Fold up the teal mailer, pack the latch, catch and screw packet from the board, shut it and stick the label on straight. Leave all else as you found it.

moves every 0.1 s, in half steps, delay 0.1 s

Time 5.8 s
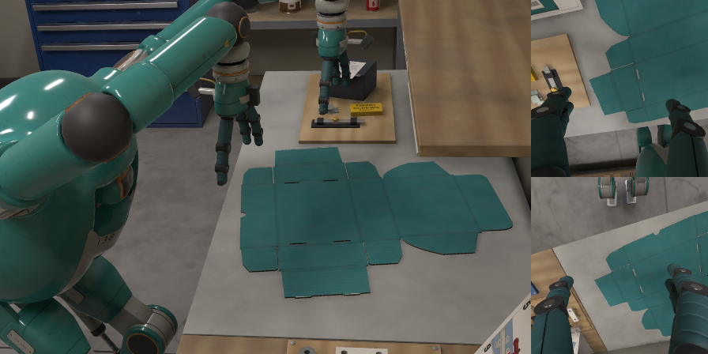C529 R476647535499600500534500594126t500425646i512574647m488574647e435603476 L525654615501600500466501406126t500575645i512426647m488426647e480612672

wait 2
R500502500 L500502500
Re500494498 Le500492502
Re500488498 Le498486502
Re498484498 Le498480502
Re500486496 L500504500e498480502
R500502500e498482496 L500502500e498476504
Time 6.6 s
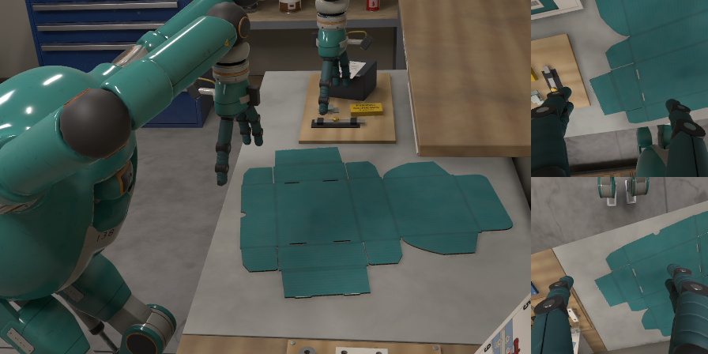C529 R476647535499600500534500594126t500425646i512574647m488574647e435601475 L525654615501600500466501406126t500575645i512426647m488426647e479608673

Re498478498 Le498474504
Re498476498 Le498470502
R500502500e498474498 Le498466502
Re498472498 L500502500e498462500
Re498470500 Le498462500
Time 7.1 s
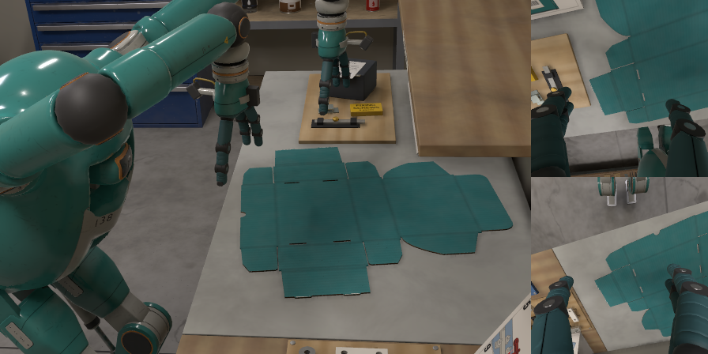C529 R477648535500600500534500594126t500425646i512574647m488574647e434594475 L525654615501600500466501406126t500575645i512426647m488426647e478600673

Re498470500 Le498460498
R500502500e496466502 Le496456496
Re496468504 L500502500e496458496
Re496470504 Le498460494
Re494466506 Le496456492
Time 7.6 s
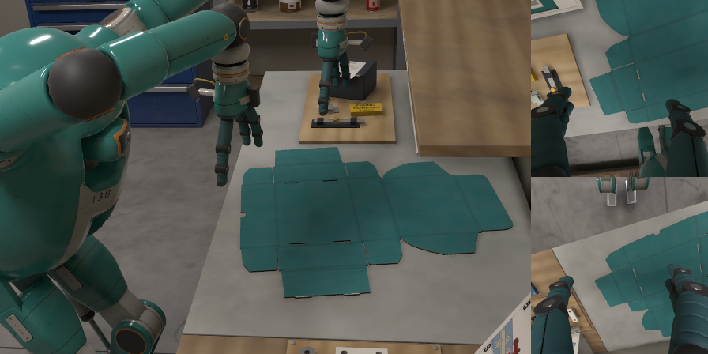C529 R477648535499600500534500594126t500425646i512574647m488574647e433585476 L525654615501600500466501406126t500575645i512426647m488426647e477589672

Re491464510 L500500500e495454490
Re491468510 L498500500e497460488
Re491472510 Le497466488
R500498500e489474511 Le495468490
R498500500e491482510 L498502502e497478490
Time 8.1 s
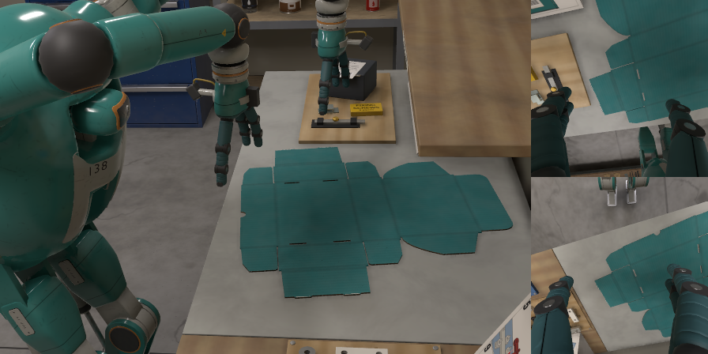C529 R477648535499600500534500594126t500425646i512574647m488574647e431577478 L525654614501600500466501406126t500575645i512426647m488426647e477579669

Re489480509 Le492478492
L498502502
R502494500e494490504 Le496488498
Re498494504
hold
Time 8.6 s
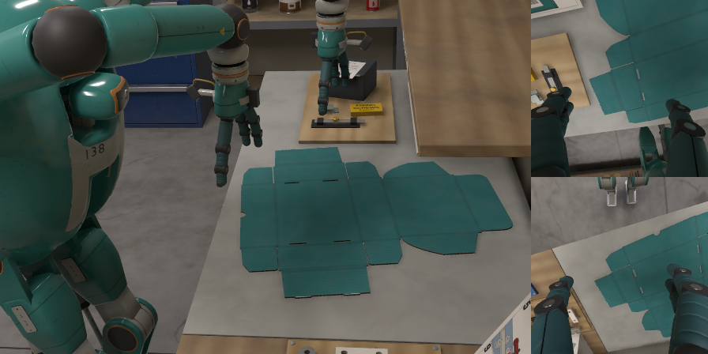C529 R477648535499600500534500594126t500425646i512574647m488574647e430574480 L525654615501600501466501406126t500575645i512426647m488426647e475575667

hold
R500498500
L502496500
hold
B495502505
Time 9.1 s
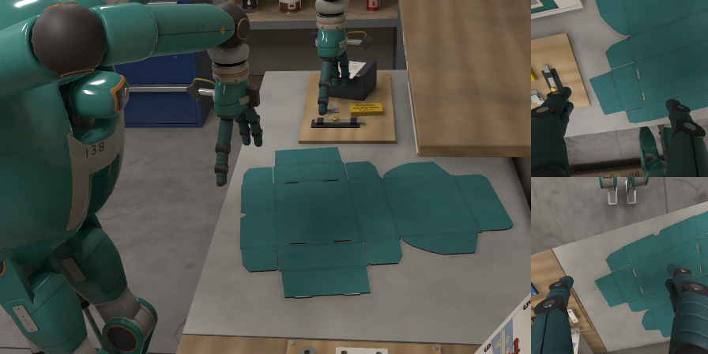C529 R477648535499600500534500594126t500425646i512574647m488574647e430574480 L525654615501600500466501406126t500575645i512426647m488426647e475575667

B484506518
B469512534
B456516547
B450518553
B451517552
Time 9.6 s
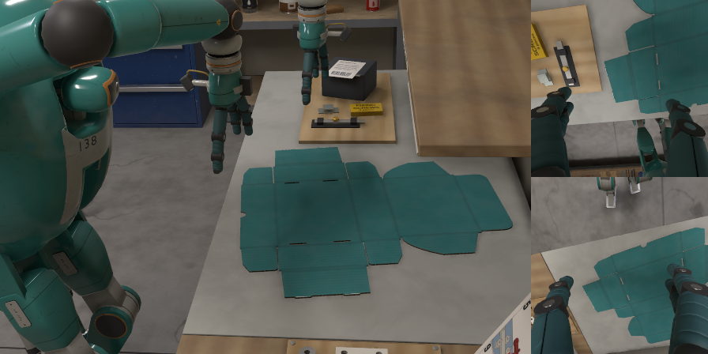C529 R469648556499600500524500597126t500425646i512574647m488574647e428574499 L509654640501600500476501403126t500575645i512426647m488426647e449575691

B459515543
B473510529
B489504513
hold
hold
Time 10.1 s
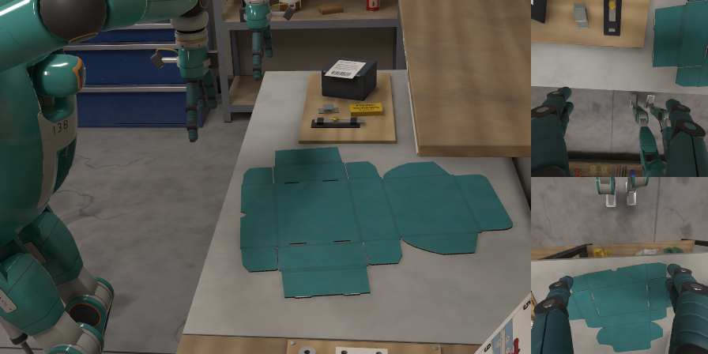C529 R458647578500600500513500599126t500425646i512574647m488574647e425574513 L488654666501600500488500401126t500575645i512426647m488426647e428575705

hold
hold
hold
hold
hold
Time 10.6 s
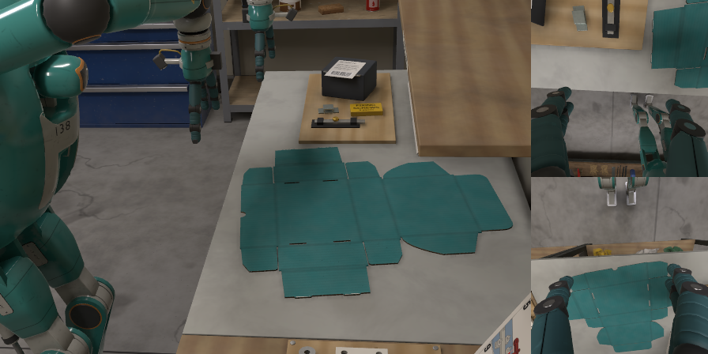C529 R459647577500600500513500599126t500425646i512574647m488574647e425574513 L489654665501600500487501401126t500575645i512426647m488426647e429575705

hold
hold
R532518494500496494500 Lt500496500i500504500m500504500
R569536488501494490500 L500500500t500488500i500512500m500512500
R583544485501492488500 Lt500488500i500512500m500512500
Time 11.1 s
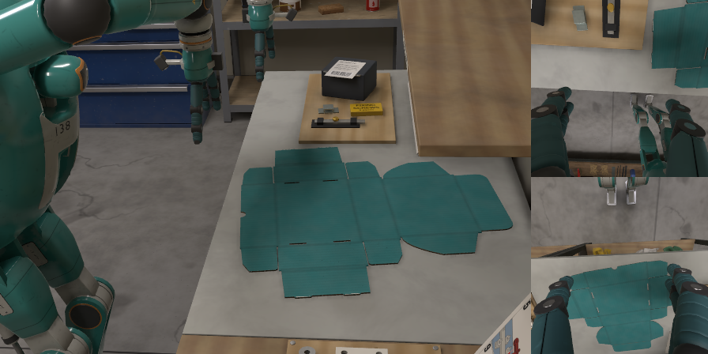C529 R464650576502600500511499599126t500425646i512574647m488574647e427577513 L489654665501600500487501401126t500573646i512428647m488428647e429575705

R583542487503492486500e515532511 Lt500490500i500511500m500511500
R581542487503492486500e513530511 Lt500493500i500511500m500511500
R579542487501492486500 Lt500494500i500511500m500511500
R581544487501490484500 Lt500494500i500511500m500511500
R581542487501490484500 Lt500494500i500511500m500511500
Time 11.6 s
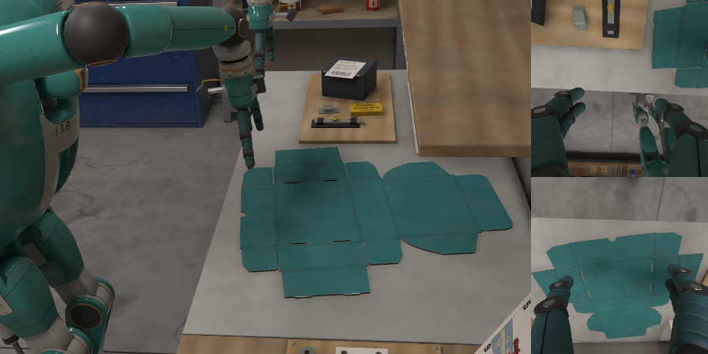C529 R486662571513599502504497600126t500425646i512574647m488574647e431587517 L489654665501600501487501401094t500558646i512447647m488447647e429575705

R581542485501492486500 Lt500493500i500511500m500511500
R581542487503492486500 Lt500492500i500511500m500511500
R583542487503492486500e512544531 Lt500491500i500512500m500512500
R581542487501492486500 Lt500491500i500512500m500512500
R581542487501492484500 Lt500491500i500511500m500511500
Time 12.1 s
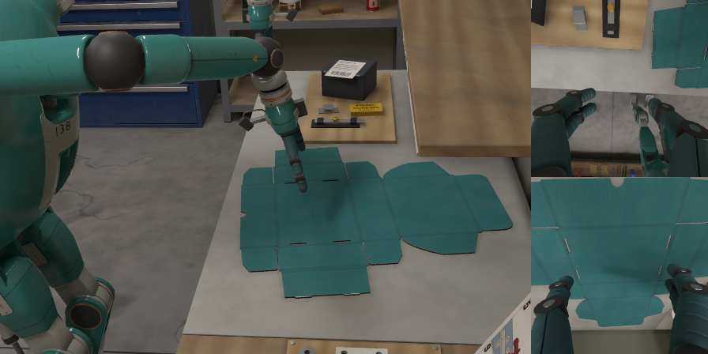C529 R509673567525597505495496600126t500425646i512574647m488574647e435600525 L489654665501600501487501401067t500547646i512463647m488463647e429575705

R575540488501492486500 Lt500492500i500505500m500505500
R549524493501496490500 Lt500489500i500504500m500504500
Lt500488500
R502498500 Lt500497499i500505499m500505499
Lt500490498i500510498m500510498
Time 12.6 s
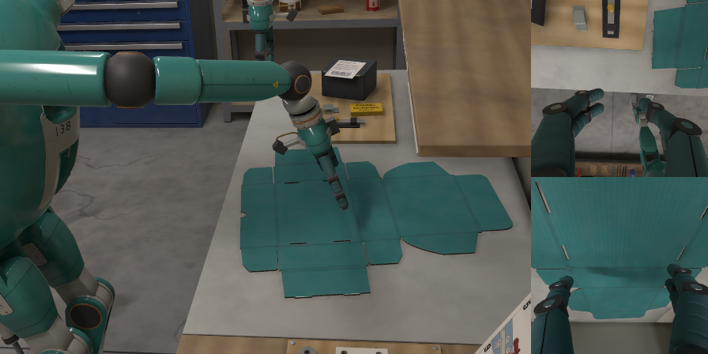C529 R521680565533594507491496599126t500425646i512574647m488574647e436608531 L489654665501600501487501401044t500532646i512471647m488471647e429575705

R500506500 Lt500497500i500500499m500500499
R502532500 Lt500497500i500498500m500498500
R502560500 Li500495501m500495501
R502564500
R502550500500500498500
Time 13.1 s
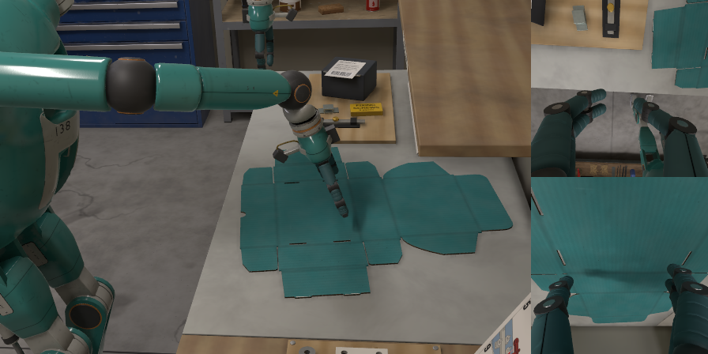C529 R522688565533594507491496599126t500425646i512574647m488574647e436615534 L489654665501600501487501401039t500529645i512473646m488473646e429575705

R500532500
R500524500
R500518500
R500518500
hold
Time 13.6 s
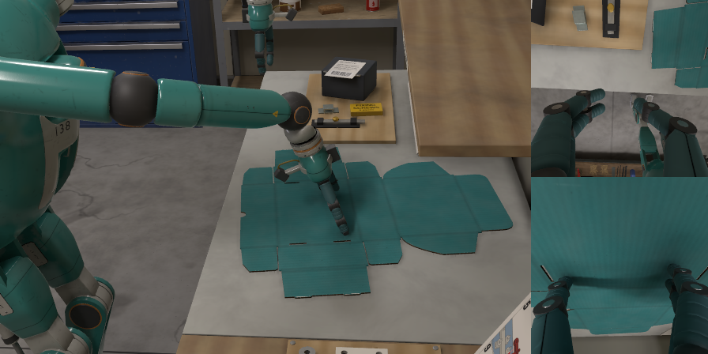C529 R522695565534594506491497600126t500424645i512574647m488574647e436619536 L489654665501600500487501401039t500529645i512472647m488472647e429575705

hold
Rt500502501
hold
R498518498
R488520499502500504500
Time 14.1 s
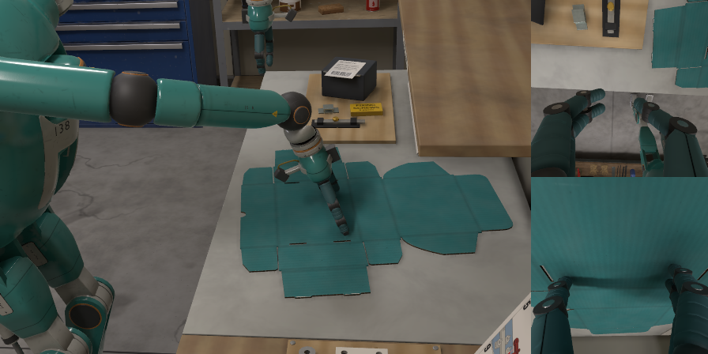C529 R522695565534594506491497600126t500424645i512574646m488574647e436619537 L489654665501600501487501401039t500529645i512472647m488472647e429575705

R476522501502502506500t500503501e499494482
R454522503501506512500e500484470
R438522504501508516500i500498501e500482462
R430520506501510520500t500506503e498484462
R428520504503510520500t500508504i500496502e498488468
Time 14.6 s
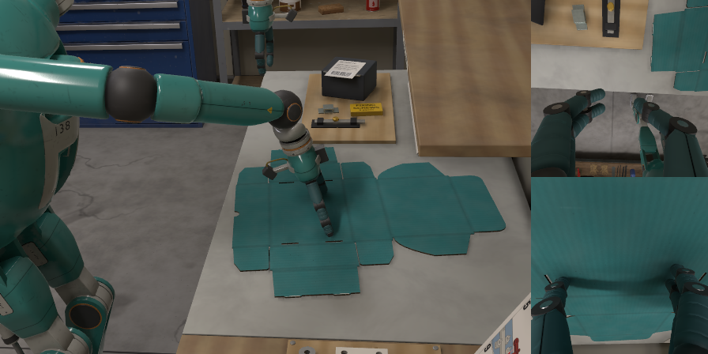C529 R512695566526596504496497600126t500420643i512577645m488574647e436614530 L489654665501600501487501401039t500529645i512472647m488472647e429575705

R430520504503510518500t500509504i500495502
R430520504503510518500t500511504i500494502
R428520506503510520500t500511504
R428520506503512520500t500512505i500494503
R428520506503512520500t500513505i500493503
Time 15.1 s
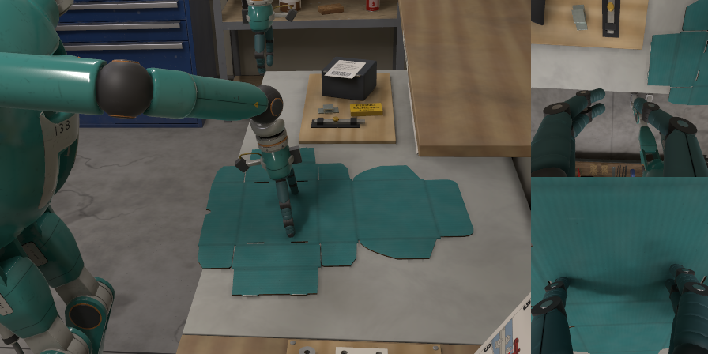C529 R495695568513599501505498600126t500421644i512576645m488574647e435609524 L489654665501600501487501401039t500529645i512472647m488472647e429575705

R430520504503510518500t500513505e497496480
R430520504503510518500t500513505i500492503e497496480
R432520502503510518500i500492503e495500482
R452520501t500513504i500491503
R476520501504504508500
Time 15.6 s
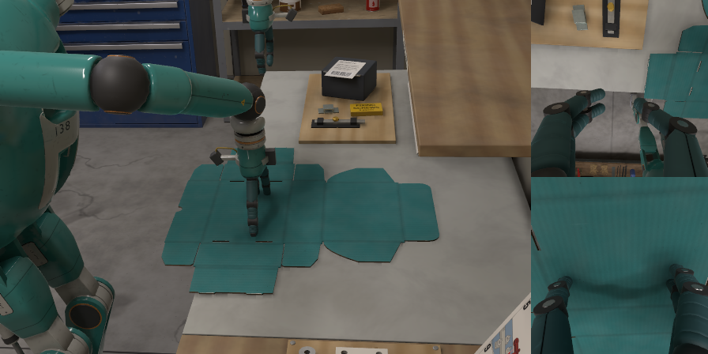C529 R481695569501600500512500599126t500424645i512576646m488575646e434606520 L489654665501600500487501401039t500529645i512472647m488472647e429575705

Rt500512504i500491503m500498501
Ri500491503
R490518499m500497501
R490506499
R492490498i500491503
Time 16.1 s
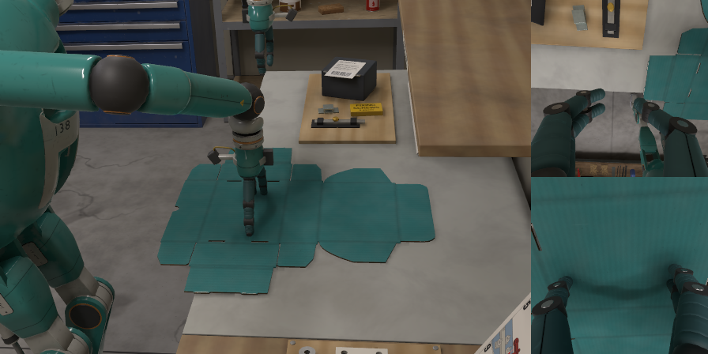C529 R480695569500600500512500599126t500426646i512573647m488575646e434606520 L489654665501600501487501401039t500529645i512472647m488472647e429575705

R504480496502502498500t500511504i500492503m500497501
R522474495502500494500i500499501m500499500
R549480493501500490500t500495498i500505498m500501500
R571488488501498486500t500490497i500507498
R585496485501498482500t500490497e507510524
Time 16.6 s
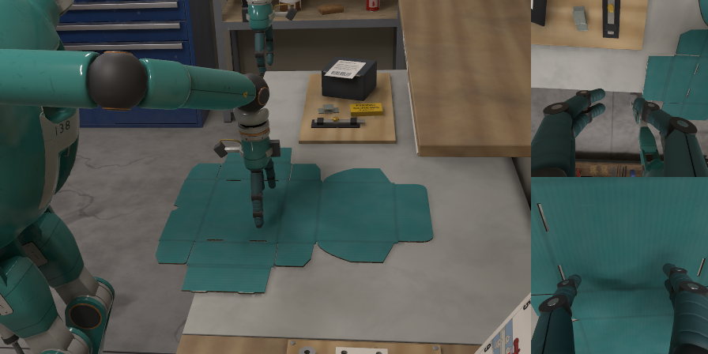C529 R489690567506600501512498599124t500431648i512571648m488574647e434605521 L489653665501600500487501401039t500529645i512472647m488472647e429575705

R587500483499498482500t500494498i500503499
R565514490499498486500
R534528494498500492500
R514530497
R502524500500500498500
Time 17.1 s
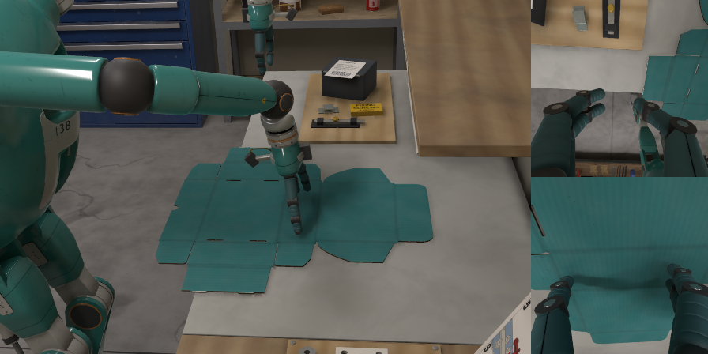C529 R504694564516599501511498599126t500425646i512574647m488574647e435610527 L489654665501600501487501401039t500529645i512472647m488472647e429575705

R498522500
R498520500
hold
R498518498
hold
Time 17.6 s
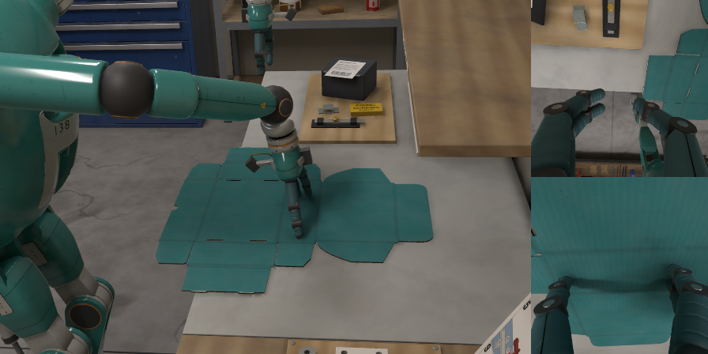C529 R504695565517598500511498599126t500424645i512574647m488574647e435612528 L489654665501600501487501401039t500529645i512472647m488472647e429575705

hold
R496520498502500504500t500502501
R492522500502500508500
R486524499503502514500
R480524501503502518500t500503501
R476522501503502520500
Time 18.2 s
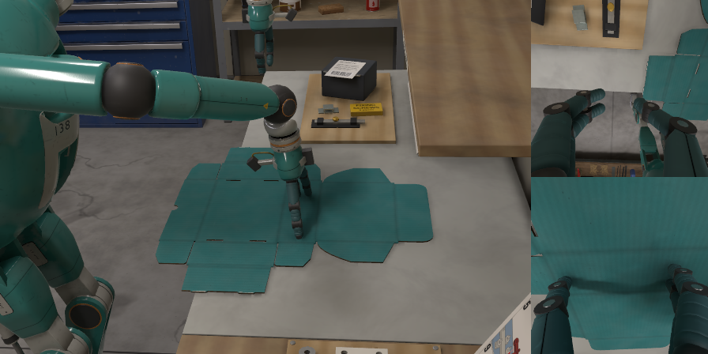C529 R503695565511599500512498599126t500423645i512574646m488574647e436613531 L489654665501600501487501401039t500529645i512472647m488472647e429575705

R476522503503502520500
R482522501503502514500t500505502
R488520501502500508500
Rt500506502i500498501m500499500
Rt500506502
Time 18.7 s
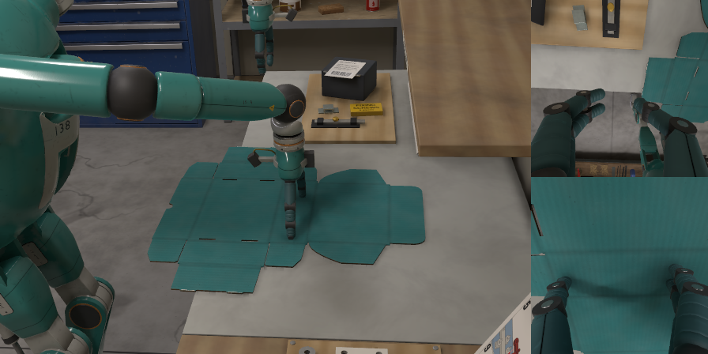C529 R501695565501600501512499599126t500423645i512576646m488575646e436615534 L489654665501600501487501401039t500529645i512472647m488472647e429575705

Rt500506502i500497501
Rt500507503i500496502m500498501 L500502494498500500500
Rm500497501 L499504484494498500500
L496510466490494501500
Rt500508503i500495502 L491514447482492503500
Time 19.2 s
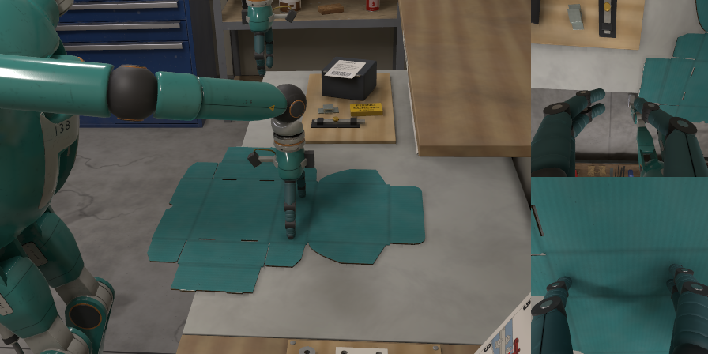C529 R501695565501600501512499599126t500423645i512576646m488575646e436615534 L488655661501600496489496401039t500529645i512472647m488472647e429576705

Rm500497502 L488516429476490503500
Ri500495502 L483516415470484504500e508508494
Rt500508504i500494502m500496502 L476514398465480508500
Rt500509504 L471512386461476512500
L465508376455470515500
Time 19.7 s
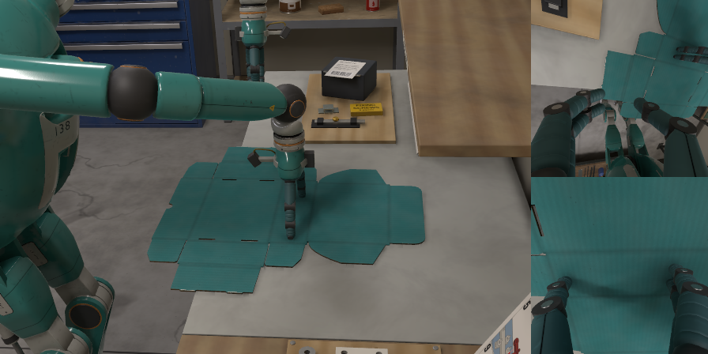C529 R501695565501600501512499599126t500423645i512575646m488575646e436615534 L482659636497595468506468405039t500529645i512472647m488472647e432579703

Ri500494502 L462500370451464521500e512522495
L456490367450460527500e515522491
Rt500510504m500496502 L454482367450454535500e514528493
L455474371447450545500e514534493
Ri500494503 L459466381449446551500e514536493
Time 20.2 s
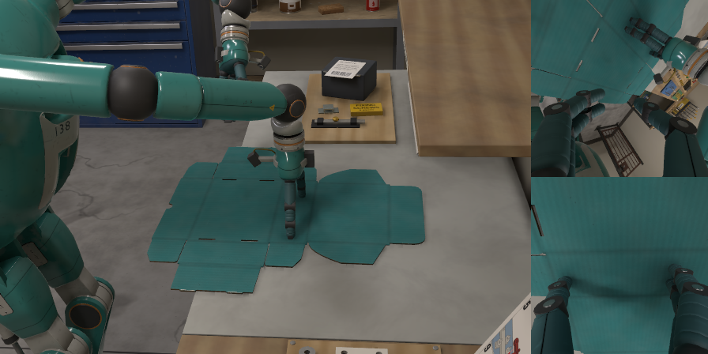C529 R501695565501600501513499599126t500424645i512575646m488575647e436615534 L470655600494569428551440438039t500529645i512472647m488472647e436586700

Rt500510504i500493503 L464464394452442559500
L469468410456440568500
Rt500510503m500495501 L476470426460438572500
L479480441465436578500
Rt500511503m500495501 L486492457469436580500
